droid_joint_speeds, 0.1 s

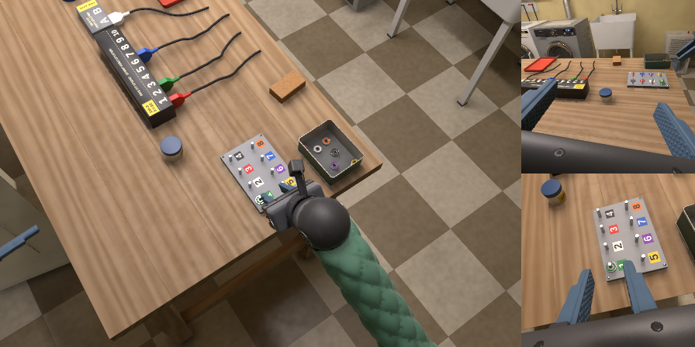R joints 49 6 -43 100 -143 84 9, 830 180 144, 46 51 -72, 74 -67 0, 34. L joints 2 40 41 120 -92 70 -44, 624 606 279, 86 -47 -20, -51 -80 -31, 110. Torso joints 602. Camera 438 99 1040, 43 12 -90, 27 -96 0

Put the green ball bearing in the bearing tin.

[-0.05, -0.08, -0.09, -0.15, -0.10, -0.16, -0.01, 0.69, 0.00, 0.00, 0.00, 0.00, 0.00, 0.00, 0.00, 0.00, 0.000]
